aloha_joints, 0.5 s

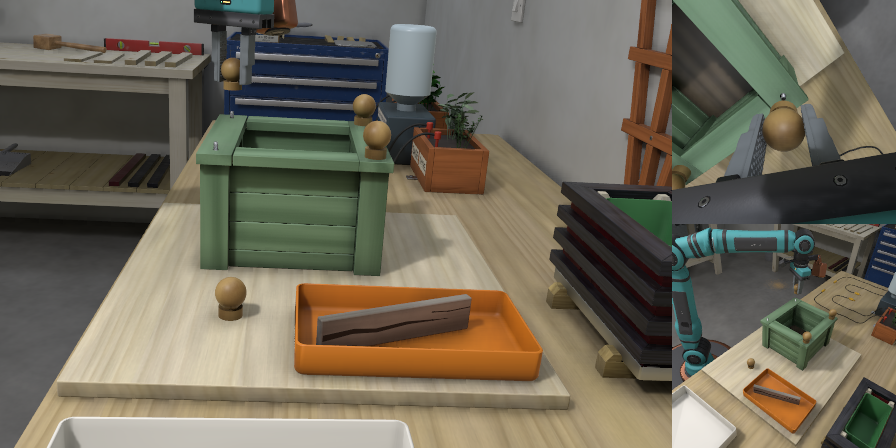R joints -35 -4 90 0 94 -26, 508 317 244, -1 0 -100, -88 48 0, 33. Camera 542 -795 396, 12 94 -33, 99 -10 6
[-0.617, -0.071, 1.572, 0.002, 1.643, -0.451, 0.30]

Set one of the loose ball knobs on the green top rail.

[-0.615, -0.080, 1.646, 0.002, 1.578, -0.452, 0.22]
